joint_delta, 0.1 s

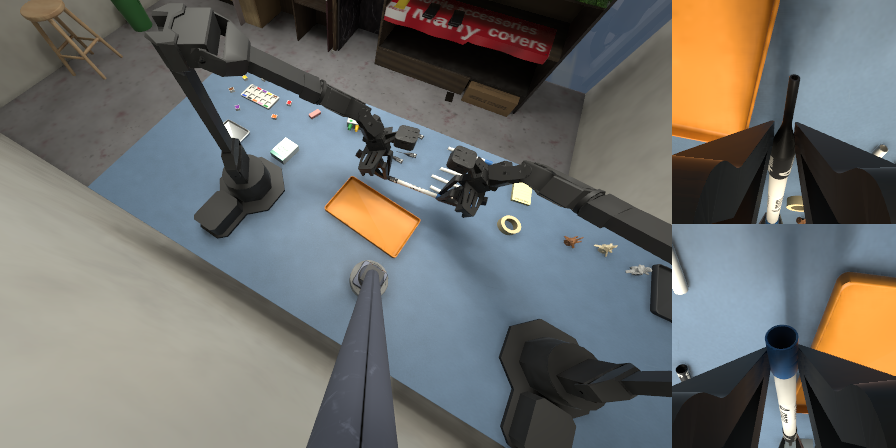R joints 54 14 101 26 46 -59, 289 -49 99, -4 48 -88, -99 -12 -2, 13. L joints 52 3 119 31 36 -51, 271 107 93, 4 -52 -85, 99 14 -4, 10. Camera -113 30 642, 30 20 -93, 54 -84 0

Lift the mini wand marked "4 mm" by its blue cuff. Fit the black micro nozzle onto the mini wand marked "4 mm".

R501500500504499498496 L503500498502500497496
